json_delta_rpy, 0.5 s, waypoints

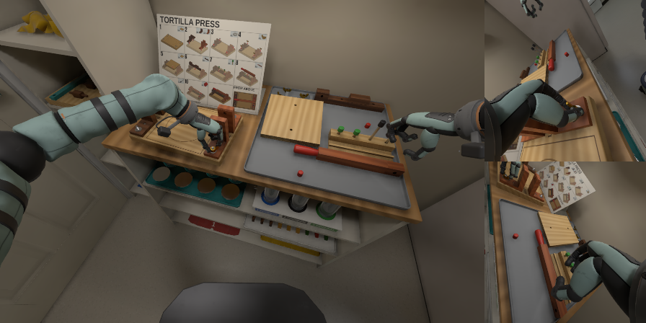R 430 -338 176, 0 0 -100, 94 34 0, 14, tips 14 21 90, 14 58 92, 5 37 62. L 540 95 58, -1 -1 -100, -7 100 -1, 4, tips 29 -27 103, 13 -51 105, 5 -37 60. Base. Camera 146 1 497, 61 1 -80, 1 -100 0

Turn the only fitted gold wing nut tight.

{"right": {"position": {"x": 0.1, "y": -0.4, "z": -0.1}, "grip": 0.66, "thumb": {"thumb_x": 0.0, "thumb_y": -28.6, "thumb_z": 13.6}, "index": {"index_x": -1.2, "index_y": 27.5, "index_z": 13.1}, "middle": {"middle_x": 0.0, "middle_y": -0.1, "middle_z": -0.5}}, "left": {"position": {"x": -0.1, "y": -0.6, "z": 0.2}, "rotation": {"roll": 0.1, "pitch": 0.0, "yaw": -0.7}, "grip": 0.01, "thumb": {"thumb_x": -15.1, "thumb_y": -2.8, "thumb_z": 0.0}, "index": {"index_x": 1.0, "index_y": 2.1, "index_z": 0.0}, "middle": {"middle_x": 0.0, "middle_y": 0.0, "middle_z": -2.0}}, "base": {"forward": 0.0, "left": -0.1, "turn_left": 0.0}}
